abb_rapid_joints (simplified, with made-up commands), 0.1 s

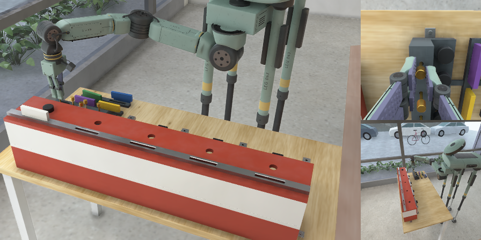R joints 81 100 -89 63 -81 95 -120, 650 -483 883, 0 0 -100, -98 -22 0, 12. Torso joints 607. Base. Camera 1514 627 1679, -69 -45 -56, -55 83 2
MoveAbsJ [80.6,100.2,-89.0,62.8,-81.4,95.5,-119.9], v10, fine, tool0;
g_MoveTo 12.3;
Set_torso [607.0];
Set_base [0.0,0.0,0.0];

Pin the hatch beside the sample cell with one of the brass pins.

g_MoveTo 0.0;
Set_base [-0.1,-0.1,0.0];
